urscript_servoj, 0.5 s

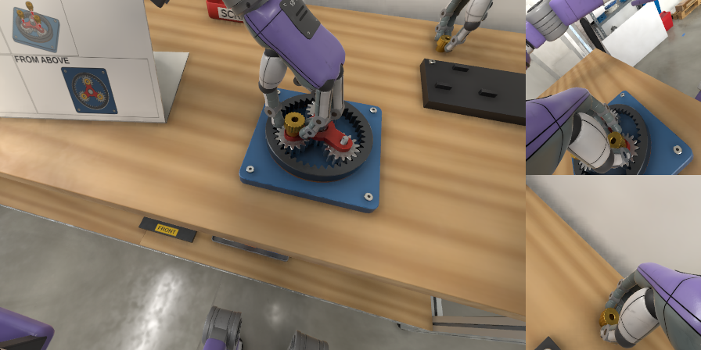R joints 132 31 -102 53 94 -50 9, 749 -214 23, 0 0 -100, 97 24 0, 20, tips 15 29 125, 23 65 125, 7 63 125, -11 43 55. L joints 133 46 -88 117 117 -62 -33, 413 37 65, 0 1 -100, 17 99 1, 23, tips 22 -29 124, 24 -67 125, 5 -67 125, -10 -43 56. Torso joints 278. Base. Head 15 60. Camera 189 18 303, 49 13 -86, 26 -96 0
servoj([2.3084, 0.5417, -1.7880, 0.9247, 1.6436, -0.8703, 0.1653]) # right
rq_move(202) # right
set_thumb([0.015, 0.029, 0.125]) # right
set_index([0.023, 0.065, 0.125]) # right
set_middle([0.007, 0.063, 0.125]) # right
set_ring([-0.011, 0.043, 0.055]) # right
servoj([2.3169, 0.8097, -1.5348, 2.0427, 2.0388, -1.0901, -0.5707]) # left
rq_move(194) # left
set_thumb([0.022, -0.029, 0.124]) # left
set_index([0.024, -0.067, 0.125]) # left
set_middle([0.005, -0.067, 0.125]) # left
set_ring([-0.010, -0.043, 0.056]) # left
set_torso([0.278])
set_base([0.000, 0.000, 0.0000])
set_head([0.2674, 1.0435])

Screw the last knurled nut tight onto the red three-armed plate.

rq_move(242) # right
set_thumb([0.016, 0.040, 0.122]) # right
set_index([0.023, 0.059, 0.123]) # right
set_middle([0.006, 0.059, 0.123]) # right
set_ring([-0.010, 0.043, 0.056]) # right
servoj([2.4018, 0.8847, -1.6085, 2.2265, 1.7325, -0.9455, 0.0381]) # left
rq_move(202) # left
set_thumb([0.015, -0.031, 0.124]) # left
set_index([0.024, -0.063, 0.125]) # left
set_middle([0.006, -0.066, 0.125]) # left
set_ring([-0.010, -0.040, 0.066]) # left
set_base([0.000, 0.000, 0.0002])
